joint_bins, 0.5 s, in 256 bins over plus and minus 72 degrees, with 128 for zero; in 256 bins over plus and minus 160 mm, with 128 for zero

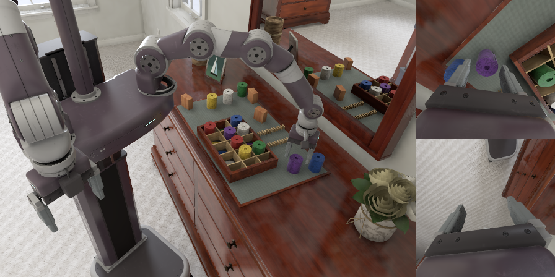R joints 16 -3 12 126 0 45 -16, 319 -262 361, 0 0 -100, 0 100 0, 94. L joints 33 67 15 58 0 40 71, 486 469 80, 0 0 -100, -97 -26 0, 66. Torso joints 947. Base. Camera 761 -384 877, -48 58 -65, 76 65 2

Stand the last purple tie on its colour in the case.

128 128 128 128 128 128 128 255 128 131 128 126 127 127 128 180 128 128 128 128
